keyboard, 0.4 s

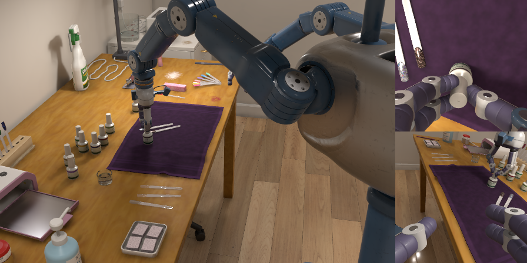R 139 665 1541, -61 37 -70, -79 -26 55, 52, tips 0 -35 146, 12 34 147, -12 34 147. L -177 731 1360, -1 100 4, 23 4 -97, 5, tips 0 12 145, 12 -10 146, -12 -10 146. Camera 801, -1 49 87, 100 1 0

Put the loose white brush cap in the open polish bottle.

R> a67 f13 s43 k15 e11 j3 L> a3 w1 e47 x5
